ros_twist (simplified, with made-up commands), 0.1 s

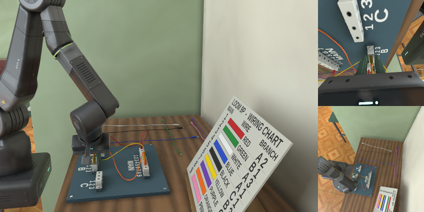R 352 -79 58, 0 57 -82, -100 1 0, 19. Base. Camera 428 -1018 479, 15 96 -25, 99 -16 -1

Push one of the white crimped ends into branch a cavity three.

twist: {linear: {x: 0.035, y: -0.050, z: 0.124}, angular: {x: -0.33, y: -0.27, z: 0.10}}
gripper: {position: 0.019}
cmd_vel: {linear: {x: 0.000, y: 0.000}, angular: {z: 0.00}}
